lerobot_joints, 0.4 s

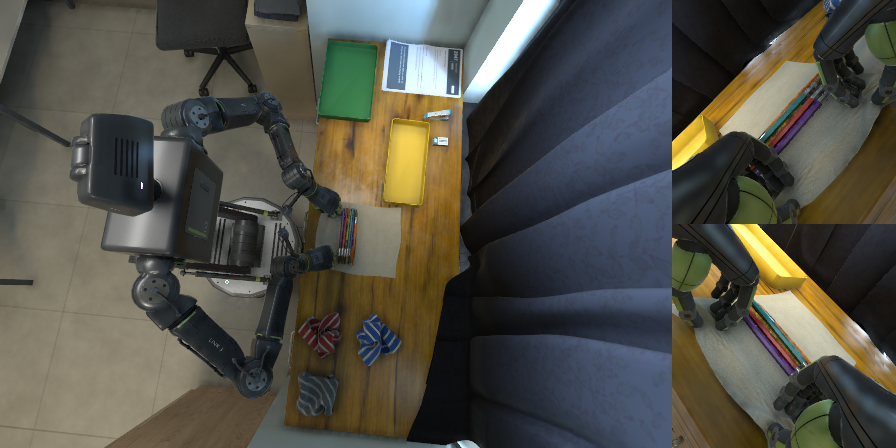R joints 66 42 -97 123 -154 64 -104, 404 -70 764, 0 6 -100, 93 36 2, 14, tips 16 34 123, 21 62 125, 4 65 124, -12 60 122, -27 62 109. L joints 30 36 -54 123 22 -77 45, 408 81 764, 1 -5 -100, -94 35 -3, 15, tips 15 -34 122, 21 -62 124, 4 -65 124, -12 -61 122, -28 -63 109. Torso joints 354. Base. Camera 467 -190 1922, -2 20 -98, 100 8 0
{"right_j1.pos": 66.3, "right_j2.pos": 42.4, "right_j3.pos": -97.1, "right_j4.pos": 123.4, "right_j5.pos": -154.0, "right_j6.pos": 64.0, "right_j7.pos": -104.3, "right_grip.pos": 15, "right_thumb_x.pos": 15.9, "right_thumb_y.pos": 34.2, "right_thumb_z.pos": 123.0, "right_index_x.pos": 20.8, "right_index_y.pos": 62.1, "right_index_z.pos": 124.7, "right_middle_x.pos": 4.4, "right_middle_y.pos": 65.1, "right_middle_z.pos": 124.4, "right_ring_x.pos": -12.1, "right_ring_y.pos": 59.7, "right_ring_z.pos": 121.6, "right_little_x.pos": -27.4, "right_little_y.pos": 61.9, "right_little_z.pos": 109.5, "left_j1.pos": 29.6, "left_j2.pos": 36.3, "left_j3.pos": -54.3, "left_j4.pos": 123.5, "left_j5.pos": 21.7, "left_j6.pos": -76.7, "left_j7.pos": 44.8, "left_grip.pos": 15, "left_thumb_x.pos": 15.3, "left_thumb_y.pos": -34.1, "left_thumb_z.pos": 122.4, "left_index_x.pos": 20.9, "left_index_y.pos": -62.0, "left_index_z.pos": 124.0, "left_middle_x.pos": 4.3, "left_middle_y.pos": -65.3, "left_middle_z.pos": 124.2, "left_ring_x.pos": -12.5, "left_ring_y.pos": -61.0, "left_ring_z.pos": 121.7, "left_little_x.pos": -27.8, "left_little_y.pos": -63.0, "left_little_z.pos": 109.4, "t1.pos": 354.2, "forward.pos": 0.0, "left.pos": 0.0, "turn_left.pos": 0.0}

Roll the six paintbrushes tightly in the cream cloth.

{"right_j1.pos": 65.9, "right_j2.pos": 42.4, "right_j3.pos": -97.4, "right_j4.pos": 123.1, "right_j5.pos": -154.3, "right_j6.pos": 63.7, "right_j7.pos": -104.3, "right_grip.pos": 12, "right_thumb_x.pos": 15.7, "right_thumb_y.pos": 35.4, "right_thumb_z.pos": 123.4, "right_index_x.pos": 20.8, "right_index_y.pos": 59.4, "right_index_z.pos": 124.7, "right_middle_x.pos": 4.4, "right_middle_y.pos": 62.4, "right_middle_z.pos": 124.7, "right_ring_x.pos": -12.1, "right_ring_y.pos": 57.6, "right_ring_z.pos": 121.6, "right_little_x.pos": -27.3, "right_little_y.pos": 60.7, "right_little_z.pos": 109.5, "left_j1.pos": 29.3, "left_j2.pos": 36.2, "left_j3.pos": -54.5, "left_j4.pos": 123.0, "left_j5.pos": 21.5, "left_j6.pos": -76.4, "left_j7.pos": 44.8, "left_grip.pos": 10, "left_thumb_x.pos": 15.3, "left_thumb_y.pos": -37.1, "left_thumb_z.pos": 122.5, "left_index_x.pos": 20.9, "left_index_y.pos": -59.4, "left_index_z.pos": 124.2, "left_middle_x.pos": 4.3, "left_middle_y.pos": -62.5, "left_middle_z.pos": 124.2, "left_ring_x.pos": -12.5, "left_ring_y.pos": -60.6, "left_ring_z.pos": 121.7, "left_little_x.pos": -27.7, "left_little_y.pos": -62.7, "left_little_z.pos": 109.4, "t1.pos": 354.0, "forward.pos": 0.2, "left.pos": 0.0, "turn_left.pos": 0.0}
